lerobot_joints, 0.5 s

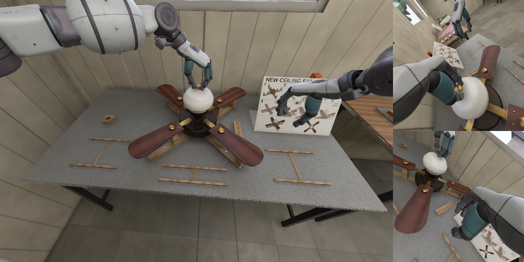R joints 146 71 -119 124 81 -48 25, 644 -261 276, 1 0 -100, 85 52 1, 43, tips 21 26 153, 34 90 154, 9 90 155. L joints 129 42 -101 89 124 -58 -47, 773 98 294, 2 -1 -100, -10 99 -2, 14, tips 22 -40 153, 33 -75 155, 9 -74 154. Torso joints 429. Base. Camera 214 13 621, 66 11 -75, 16 -99 0
{"right_j1.pos": 145.8, "right_j2.pos": 70.8, "right_j3.pos": -118.7, "right_j4.pos": 123.5, "right_j5.pos": 80.8, "right_j6.pos": -48.3, "right_j7.pos": 24.9, "right_grip.pos": 36, "right_thumb_x.pos": 21.2, "right_thumb_y.pos": 26.0, "right_thumb_z.pos": 153.1, "right_index_x.pos": 33.6, "right_index_y.pos": 89.6, "right_index_z.pos": 154.4, "right_middle_x.pos": 9.1, "right_middle_y.pos": 89.8, "right_middle_z.pos": 154.8, "left_j1.pos": 128.7, "left_j2.pos": 42.4, "left_j3.pos": -100.8, "left_j4.pos": 88.9, "left_j5.pos": 124.2, "left_j6.pos": -57.7, "left_j7.pos": -47.3, "left_grip.pos": 12, "left_thumb_x.pos": 21.9, "left_thumb_y.pos": -40.0, "left_thumb_z.pos": 153.0, "left_index_x.pos": 33.3, "left_index_y.pos": -74.9, "left_index_z.pos": 154.5, "left_middle_x.pos": 9.0, "left_middle_y.pos": -74.0, "left_middle_z.pos": 154.0, "t1.pos": 429.3, "forward.pos": 0.0, "left.pos": 0.0, "turn_left.pos": 0.0}

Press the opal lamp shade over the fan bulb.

{"right_j1.pos": 145.8, "right_j2.pos": 70.9, "right_j3.pos": -118.7, "right_j4.pos": 123.5, "right_j5.pos": 80.9, "right_j6.pos": -48.3, "right_j7.pos": 24.9, "right_grip.pos": 36, "right_thumb_x.pos": 21.2, "right_thumb_y.pos": 25.4, "right_thumb_z.pos": 153.4, "right_index_x.pos": 33.6, "right_index_y.pos": 89.9, "right_index_z.pos": 154.4, "right_middle_x.pos": 9.3, "right_middle_y.pos": 90.1, "right_middle_z.pos": 154.9, "left_j1.pos": 129.0, "left_j2.pos": 42.2, "left_j3.pos": -101.1, "left_j4.pos": 88.9, "left_j5.pos": 124.3, "left_j6.pos": -58.0, "left_j7.pos": -47.0, "left_grip.pos": 0, "left_thumb_x.pos": 24.0, "left_thumb_y.pos": -60.6, "left_thumb_z.pos": 145.9, "left_index_x.pos": 31.6, "left_index_y.pos": -64.5, "left_index_z.pos": 151.3, "left_middle_x.pos": 7.8, "left_middle_y.pos": -65.5, "left_middle_z.pos": 149.8, "t1.pos": 429.6, "forward.pos": -0.1, "left.pos": -0.1, "turn_left.pos": 0.0}
